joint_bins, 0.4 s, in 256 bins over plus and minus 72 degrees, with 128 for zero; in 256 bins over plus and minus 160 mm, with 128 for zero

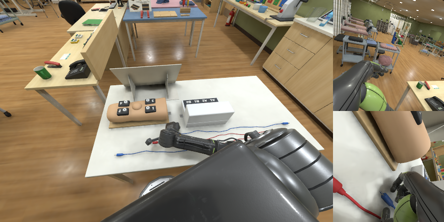R joints 7 29 -48 116 -17 -103 59, 342 -217 -2, -14 -34 -93, 93 -35 -1, 21, tips 17 23 106, 16 75 107, 6 44 70, -10 41 61, -22 40 55. L joints 23 105 20 126 66 -82 123, 421 410 587, 82 -18 -54, -31 -94 -16, 96, tips 15 12 123, 21 -106 124, 4 -106 125, -13 -107 122, -28 -104 102. Torso joints 469. Base. Head -27 53. Camera 87 -32 649, 54 -27 -80, -45 -89 0

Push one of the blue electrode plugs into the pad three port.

123 135 133 134 135 139 136 53 128 128 128 128 126 128 128 128 129 128 128 130 128 127 130 128 128 128 128 128 128 128 255 128 128 128 128 128 128 128 128 128 128 128 128 128 128 128 128 128 128 128 128 128
